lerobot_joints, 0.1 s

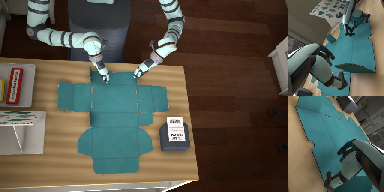R joints 36 19 -50 114 42 -100 69, 415 14 11, -1 0 -100, 88 48 0, 35, tips 13 5 91, 13 69 92, 5 37 62. L joints 12 34 -5 124 79 -82 -1, 436 189 66, 19 -14 -97, -59 78 -23, 26, tips 13 -13 90, 13 -66 91, 5 -37 62. Torso joints 207. Base. Camera 1066 -64 1221, -40 21 -89, 7 98 19
{"right_j1.pos": 36.3, "right_j2.pos": 19.3, "right_j3.pos": -49.9, "right_j4.pos": 114.1, "right_j5.pos": 41.8, "right_j6.pos": -99.7, "right_j7.pos": 69.3, "right_grip.pos": 44, "right_thumb_x.pos": 12.5, "right_thumb_y.pos": 4.7, "right_thumb_z.pos": 91.4, "right_index_x.pos": 12.7, "right_index_y.pos": 68.8, "right_index_z.pos": 92.2, "right_middle_x.pos": 5.1, "right_middle_y.pos": 36.7, "right_middle_z.pos": 62.2, "left_j1.pos": 11.7, "left_j2.pos": 34.4, "left_j3.pos": -4.6, "left_j4.pos": 124.5, "left_j5.pos": 79.2, "left_j6.pos": -82.0, "left_j7.pos": -1.3, "left_grip.pos": 32, "left_thumb_x.pos": 13.4, "left_thumb_y.pos": -13.2, "left_thumb_z.pos": 90.3, "left_index_x.pos": 13.2, "left_index_y.pos": -66.0, "left_index_z.pos": 91.2, "left_middle_x.pos": 5.1, "left_middle_y.pos": -36.7, "left_middle_z.pos": 62.2, "t1.pos": 206.9, "forward.pos": 0.0, "left.pos": 0.0, "turn_left.pos": 0.0}

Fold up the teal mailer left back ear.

{"right_j1.pos": 37.7, "right_j2.pos": 18.6, "right_j3.pos": -47.7, "right_j4.pos": 115.4, "right_j5.pos": 45.3, "right_j6.pos": -103.7, "right_j7.pos": 70.1, "right_grip.pos": 33, "right_thumb_x.pos": 13.6, "right_thumb_y.pos": 12.2, "right_thumb_z.pos": 90.4, "right_index_x.pos": 12.8, "right_index_y.pos": 66.2, "right_index_z.pos": 91.7, "right_middle_x.pos": 5.1, "right_middle_y.pos": 36.8, "right_middle_z.pos": 62.1, "left_j1.pos": 13.5, "left_j2.pos": 39.3, "left_j3.pos": -1.1, "left_j4.pos": 123.8, "left_j5.pos": 85.8, "left_j6.pos": -83.4, "left_j7.pos": -1.3, "left_grip.pos": 32, "left_thumb_x.pos": 13.9, "left_thumb_y.pos": -12.9, "left_thumb_z.pos": 89.7, "left_index_x.pos": 13.4, "left_index_y.pos": -66.2, "left_index_z.pos": 91.6, "left_middle_x.pos": 5.1, "left_middle_y.pos": -36.7, "left_middle_z.pos": 62.0, "t1.pos": 207.3, "forward.pos": 0.0, "left.pos": 0.0, "turn_left.pos": 0.0}
